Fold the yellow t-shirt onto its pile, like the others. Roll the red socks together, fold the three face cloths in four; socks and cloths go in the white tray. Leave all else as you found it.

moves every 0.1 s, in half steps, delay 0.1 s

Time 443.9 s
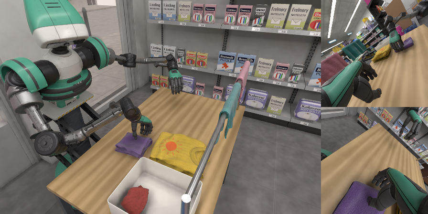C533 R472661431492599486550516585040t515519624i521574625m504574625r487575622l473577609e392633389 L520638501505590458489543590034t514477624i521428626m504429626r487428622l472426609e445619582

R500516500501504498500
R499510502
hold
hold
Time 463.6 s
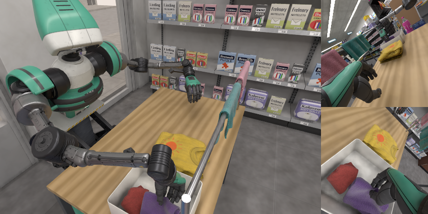C533 R500646337485595471544533583008t516537623i521560625m504560625r487556622l472557609e422602353 L542638477505590458490543590034t514477624i521428626m504429626r487428622l472426609e467619558

R511516519
R511516519
R510516518
R506518516
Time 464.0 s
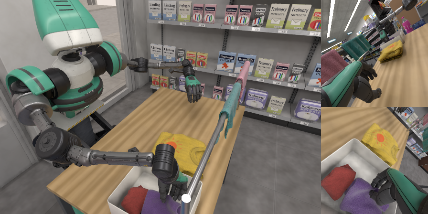C533 R503649341485595471544533584008t516537623i521560625m504560625r487556622l472557609e423603354 L542638477505590458490543590034t514477624i521428626m504429626r487428622l472426609e467619558

R506516513
R505516510
R503518509
R503520509501500498500
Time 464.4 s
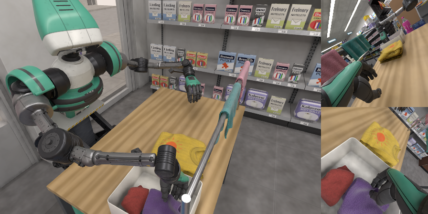C533 R504653343485595471544533583008t516537623i521560625m504560625r487556622l472557609e424605355 L542638477505590458490543590034t514477624i521428626m504429626r487428622l472426609e467619558

R505520508
R504518505
R502516504503500499500
R501512503
